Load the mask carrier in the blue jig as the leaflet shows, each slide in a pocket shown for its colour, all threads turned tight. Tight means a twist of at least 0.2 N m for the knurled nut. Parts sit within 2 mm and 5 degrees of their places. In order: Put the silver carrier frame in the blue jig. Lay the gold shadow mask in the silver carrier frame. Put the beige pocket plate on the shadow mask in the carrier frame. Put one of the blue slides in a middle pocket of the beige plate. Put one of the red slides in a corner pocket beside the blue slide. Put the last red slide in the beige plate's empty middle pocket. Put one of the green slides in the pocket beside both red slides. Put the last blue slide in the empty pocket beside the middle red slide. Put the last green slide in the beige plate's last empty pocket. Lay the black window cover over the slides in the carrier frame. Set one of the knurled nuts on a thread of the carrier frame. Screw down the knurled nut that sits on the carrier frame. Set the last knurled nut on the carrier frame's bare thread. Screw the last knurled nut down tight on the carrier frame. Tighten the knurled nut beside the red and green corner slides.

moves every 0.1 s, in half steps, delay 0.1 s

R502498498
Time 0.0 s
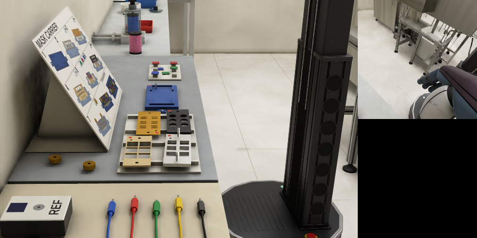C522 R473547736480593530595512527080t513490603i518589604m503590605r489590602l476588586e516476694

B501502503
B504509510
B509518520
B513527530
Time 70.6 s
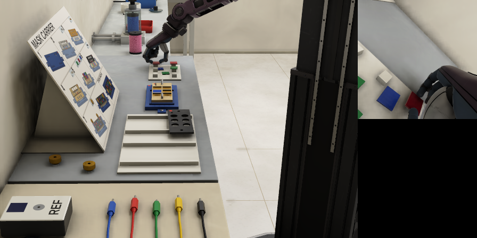C522 R479626682500600499400500493011t514522591i514555592m505537557r492534551l482533547e556550664

R501472492
R501464470m500500499r499501499e526492505
R502470435e539516489
R504480399502502500500e543532475
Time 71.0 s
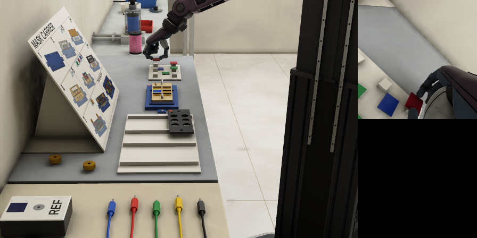C522 R480621678500600500400500493011t514522591i514555592m505537556r492535550l482534546e559547665

R505486373502504500500e541542465
R504486356500504500500e535556452
R504488354500504500500
R504488354500504500500
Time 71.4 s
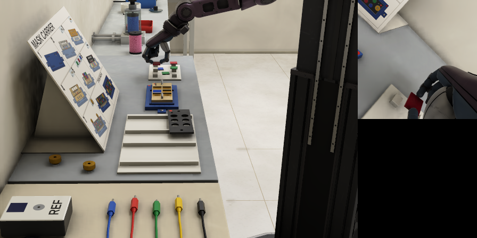C522 R481618652500600500400500495011t514522591i514555592m505537556r491535550l482534545e568556658

R506488357e506558436
R506490357500502500500e497552436
R505494363500502500500e485540450
R504496369e475532459
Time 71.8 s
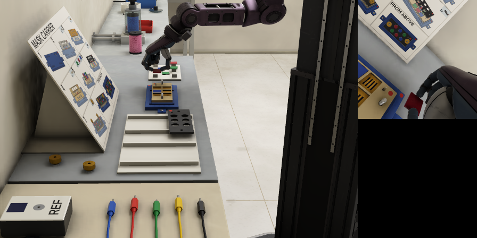C522 R482616624500600500400500497011t514522591i514555592m505537556r491535550l482534545e570569645

R505500375e468526464
R504508389e470524464
R504518409e476522463
R503528442e479512482
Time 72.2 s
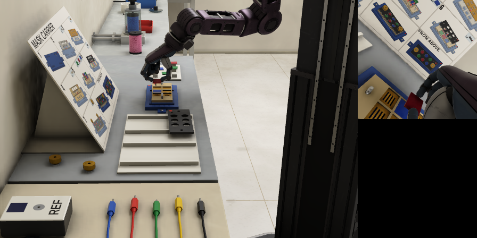C522 R483617602500600500400500498011t514522591i514555592m505537556r491535550l482534545e565575636

R501534472e486502497
R501528492e493498505
R500514498
R502504498
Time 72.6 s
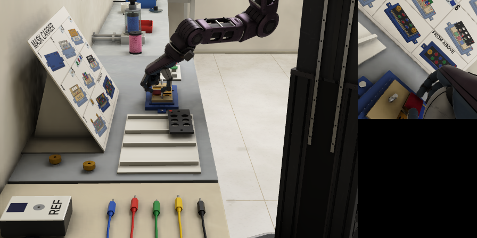C522 R483623595500600500400500498011t514522591i514555592m505537556r491535550l482534545e562576634

hold
hold
R500500500494500499500
R498500502490500498500
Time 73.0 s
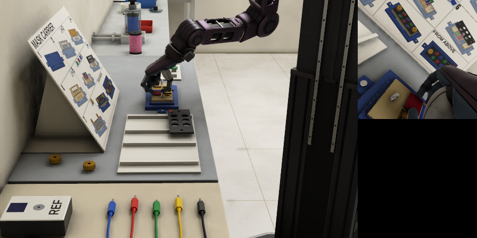C522 R483623594500600500400500498011t514522591i514555592m505537556r491535550l482534545e563576634

R498500502490500500500
R500502500490500500500
R502504498
R500504498t501502499i501497499
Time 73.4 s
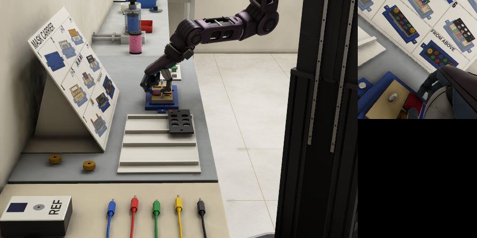C522 R483624595501600492400500498011t514522591i514555592m505537556r491535550l482534545e563575636

R500504498t500501500i500499500
Rt500499500i500501500
Rt499496500i499504500
Rt499494501i499506500
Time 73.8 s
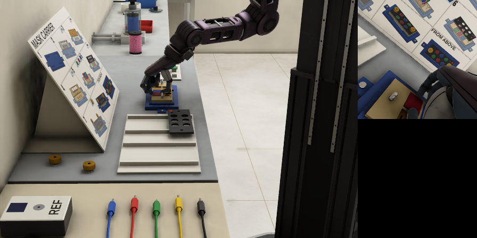C522 R483624595501600492400500498012t514521591i515555592m505537556r491535550l482534545e563575636

Rt499495500i499507500m500500503r500500502l500500501
Ri500504500m500500505l500500502
Rt500500499m500500505
Rm500500504r500500502
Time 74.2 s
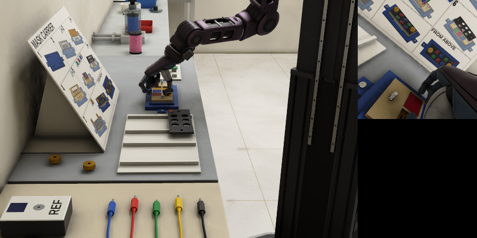C522 R483624595501600492400500498021t513516591i514562592m505536559r491535551l481534547e563575636

Rl500500501
Rr500500502l500500501
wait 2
R500474498r500500501l501500501
R503454507
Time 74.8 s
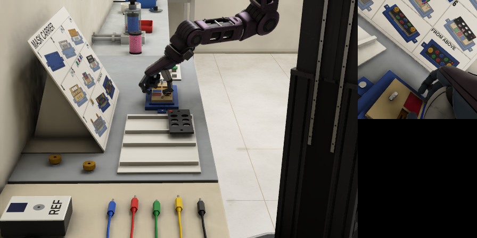C522 R483624595501600492400500498020t514517591i514562592m505536562r491535554l481534548e563575636

R507454542r500499501
R513470584502500500500l500499501
R519484619504498501500
R522496636504498499500
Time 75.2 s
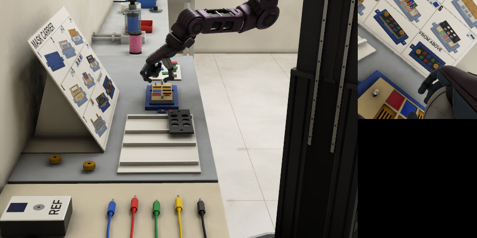C522 R484616603500600492400500498020t514517591i514562592m505536562r491534555l482534549e565570643

R521502642504498499500
R521504642504498501500
R521508640504500501500e523424553
R521510642506500501500e522442535
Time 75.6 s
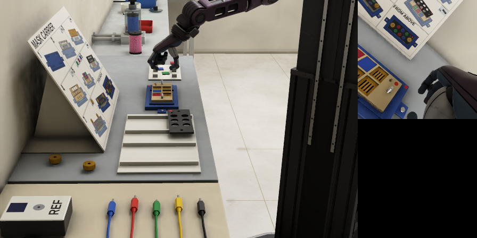C522 R488616632501600495400501496020t514517591i514562592m505536562r491534555l482533550e571554660

R523510640506498501500e518458522
R524510638e507466518
R521508630504500501500e497476514
R515506617506500501500e495498503
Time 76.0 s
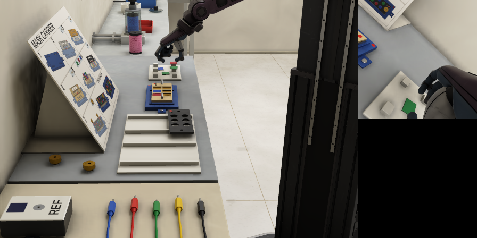C522 R493618661501600498400500495020t514517591i514562592m505536562r491534555l482533550e574543665

R511504585e497518491
R508502554e499526486
R506500525
R503500507
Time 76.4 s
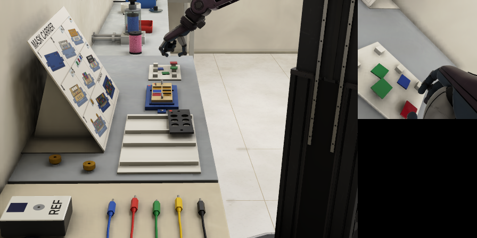C522 R495619681500600500400500495020t514517591i514562592m505536562r491534555l482533550e574545665

hold
hold
hold
R499512496e496520489
R499524496e494536479
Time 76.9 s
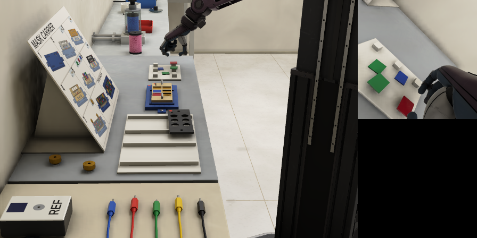C522 R496620682500600500400500495020t514517591i514562592m505536562r491534555l482533550e574545664

R499530494
R501524494
R501516496
R500512498t500505500i500494500
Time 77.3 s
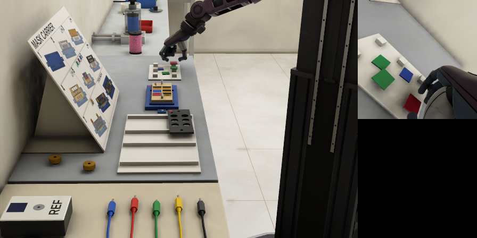C522 R495625682500600500400500495020t514517591i514562592m505536562r491534555l482533550e573551661

hold
Rt501504500
Rt501502500i501494500
Ri501494500
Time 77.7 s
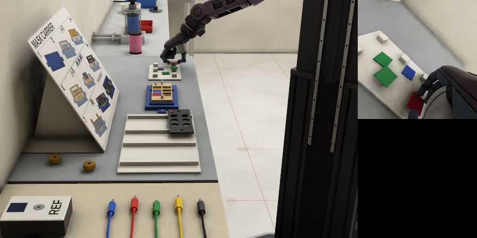C522 R495626682500600500400500495013t514521591i514557592m505536562r491534555l482533550e572552660

Rt499498500i500499499
Rt499501499i500498498m500500499r500500499l501500499
Rt500502499m500500497r500500497l501500498
Rt501505499i501496499
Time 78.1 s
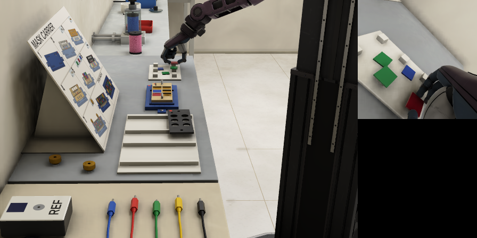C522 R495626682500600500400500495013t514520591i515555592m505536562r491534555l482533550e572552660

Rm500500497l500500498
Rt500503499m500500497r500500498l500500498
Ri500497499r500500498
Rm500500498l500501498
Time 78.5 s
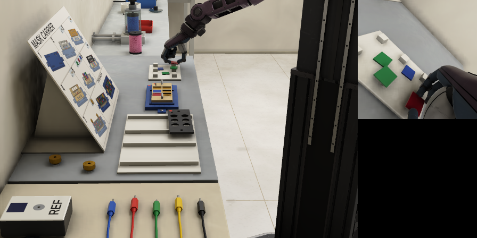C522 R495626682500600500400500495011t514521591i515554592m505536558r491534552l482533547e572552661

hold
R499492496
R499474494m500501499r500501499e511502496
R498466475500500498500e521510487
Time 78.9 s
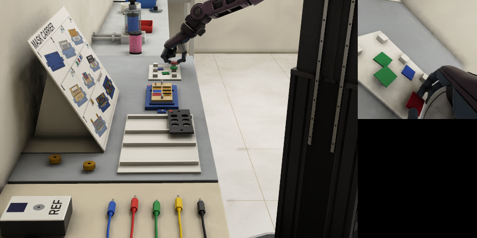C522 R495626682500600500400500495011t514522591i515554591m505536556r492534551l482534545e572552661

R498470445501502496500e527520476
R494476409501504492500e523524474
R491482382502506490500e516532466
R487486370502506488500e506534467
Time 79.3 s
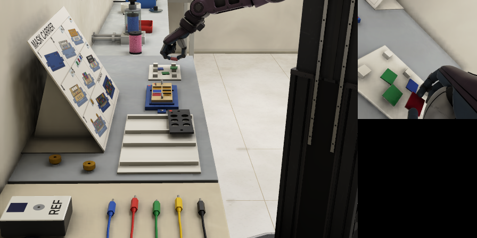C522 R495620672503600500400503496011t514522591i515554591m505537555r492535550l482534545e577555657

R488486364500506488500e494540464
R488486364500506488500
R488486364500506488500e473538469
R490490368502504490500e463526481
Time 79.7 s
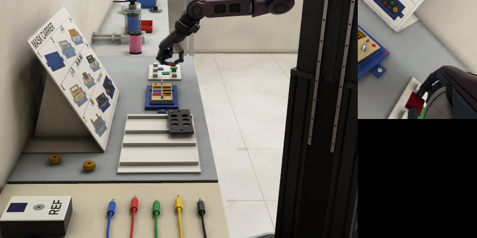C522 R493617645511599501401511500011t514522591i515554591m505537555r492535550l482534545e577563649

R491494372501502492500e459528478
R492498377499502496500e453528477
R493502381e457532466
R494508399
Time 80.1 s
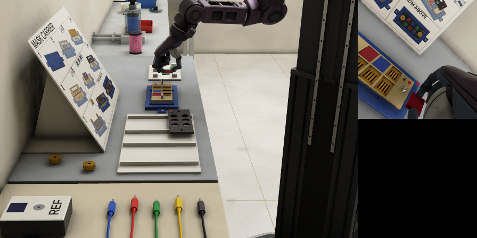C522 R491616619517599501401517503011t514522591i515554591m505537555r492535550l482534545e570569644

R494518420
R497528449e483518470
R500532476e486502499
R501526494e487494514
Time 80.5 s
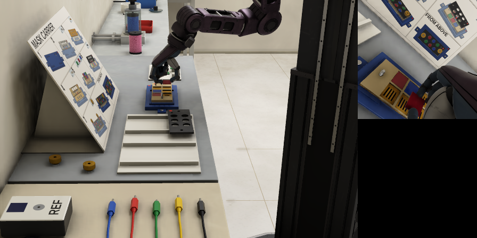C522 R490619603517599501402517503011t514522591i515554591m505537555r492535550l482534545e565575635

R500514500500500500500e492494511
hold
hold
hold
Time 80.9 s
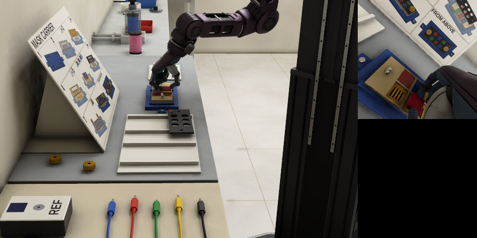C522 R490623602517599501402517503011t514522591i515554591m505537555r492535550l482534545e563574637

R500498500497502495500
R500500500496502491500
R500502500495502493500
R500504498i500498500
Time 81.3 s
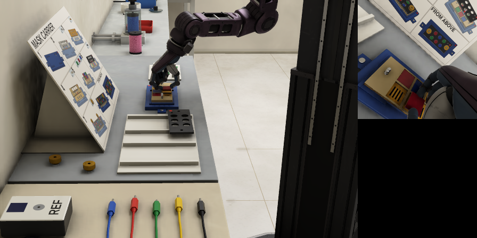C522 R490623602520598499402520504011t514522591i515554591m505537555r492535550l482534545e562574638

Rt500501499i500499500
Rt500499500i500501500
R500500498t500496500i500503499
Rt499494500i499505499
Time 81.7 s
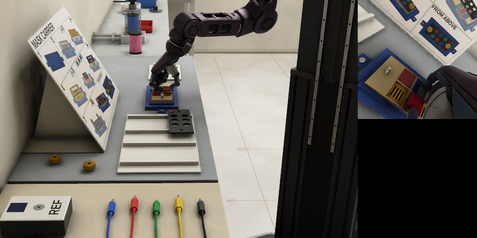C522 R490623602521598498402521504012t514522591i514555592m505537555r492535550l482534545e562574638

Ri499507500m500499503r500500502l500499502
Rm500500504r500498503
Rm500500505l501499503
Ri500501500m500500504r500499502l501499502
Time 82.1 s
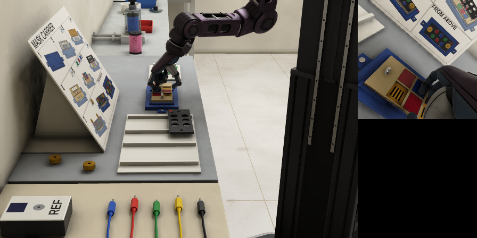C522 R490623602521598498402521504020t513516591i514561591m505537558r492534551l482533547e562574638

Rt500501499r500500502l501499502
hold
Rm500500501l500500501
Rr500501501
hold
R500488498
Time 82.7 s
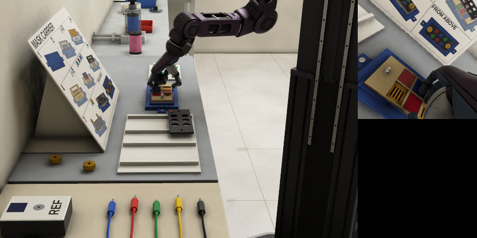C522 R490623602521598498402521504020t513517590i514562591m505537562r492533555l482532549e562574638

R500468500l500500501
R502458521
R506464556501500504500
R512480592503500509500
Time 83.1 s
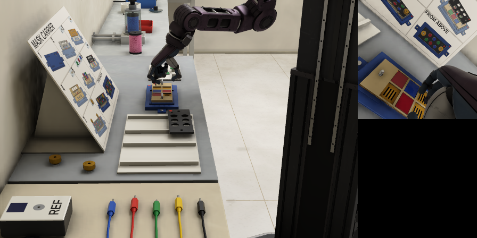C522 R490617605521598498402521504020t513517590i514562591m505537562r492534555l482532550e562573640

R513492616502500513500
R515500629502500513500
R515504631502498513500
R513508628502498513500
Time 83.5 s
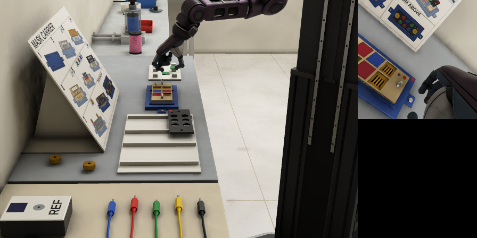C522 R492616626514599499401514504020t513517590i514562591m505537562r492534555l482532550e572563651

R513512628502500513500e536456527
R513512620502500513500e532482504
R513512608502500513500e524498492
R509508585502500511500e511500496
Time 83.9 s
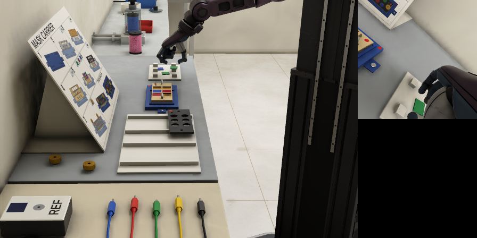C522 R495618655504600499400504503020t513517590i514562591m505537562r492534555l482532550e579553657

R505506562503500507500e503502496
R504504535e499504496
R501502514e499504496
Re500502500
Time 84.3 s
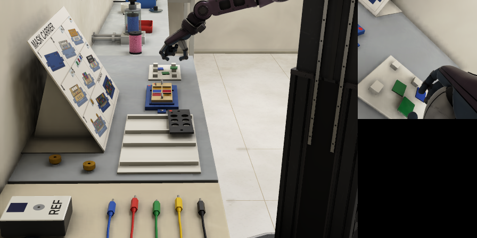C522 R496620667500600500400500503020t513517590i514562591m505537562r492534555l482532550e581553657

hold
hold
R499512494
R499524494
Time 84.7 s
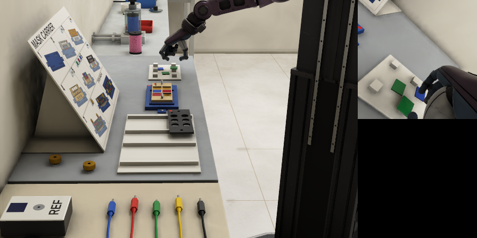C522 R496620667500600500400500503020t513517590i514562591m505537562r492534555l482532550e581554656

R499528494
R499522496
R498516498500500502500
R500512498t501505500i501495500
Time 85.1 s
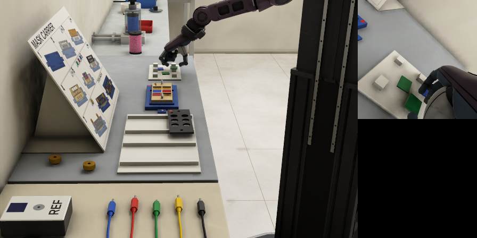C522 R496625667500600500400500503020t513517590i514562591m505537562r492534555l482532550e579556655

hold
hold
Ri500495500
Ri500495500
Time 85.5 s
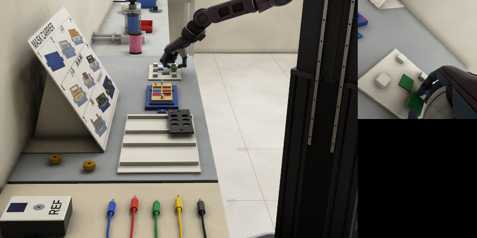C522 R496626667500600500400500503013t514521590i515558591m505537562r492534555l482532550e579556655

Rt500501500i500495500
Rt500499500i500499500
Rt500502499i500498499m500500498r500500498l500501498
Rm500500497l501500498
